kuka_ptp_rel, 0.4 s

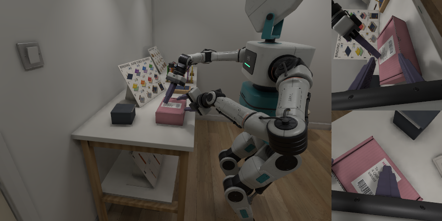R joints 82 27 -83 95 -110 66 26, 561 -8 891, 37 34 -87, 69 -73 0, 0. L joints 43 65 -63 132 -135 26 -40, 454 71 916, 55 -72 -42, -59 2 -81, 61. Torso joints 311. Base. Camera 407 956 1289, 14 -89 -42, -99 -16 1

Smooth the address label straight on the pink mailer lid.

R: PTP_REL {A1 -0.93, A2 1.87, A3 -0.73, A4 7.33, A5 -3.21, A6 1.07, A7 6.31}
L: PTP_REL {A1 7.20, A2 14.01, A3 -4.74, A4 1.80, A5 26.25, A6 -8.36, A7 -20.44}
L: GRIP(80.5)
